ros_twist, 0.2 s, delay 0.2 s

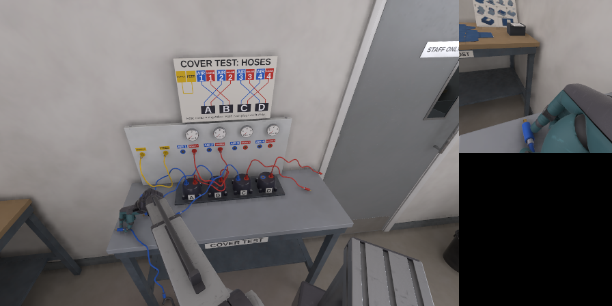R 680 -214 872, 9 51 -85, 99 -16 1, 9, tips 15 28 122, 15 67 123, 6 36 86, -8 31 78, -18 32 71. Base. Head -64 35. Camera -8 91 1696, 35 -74 -58, -90 -43 0

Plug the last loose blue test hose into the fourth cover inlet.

twist: {linear: {x: 0.000, y: 0.000, z: 0.000}, angular: {x: 0.00, y: 0.00, z: 0.00}}
gripper: {position: 0.007}
thumb: {thumb_x: 0.000, thumb_y: 0.000, thumb_z: 0.000}
index: {index_x: 0.000, index_y: 0.000, index_z: 0.000}
middle: {middle_x: 0.000, middle_y: 0.000, middle_z: 0.000}
ring: {ring_x: 0.000, ring_y: 0.000, ring_z: 0.000}
little: {little_x: 0.000, little_y: 0.000, little_z: 0.000}
cmd_vel: {linear: {x: 0.000, y: 0.000}, angular: {z: 0.00}}
head: {pan: 0.00, tilt: 0.00}
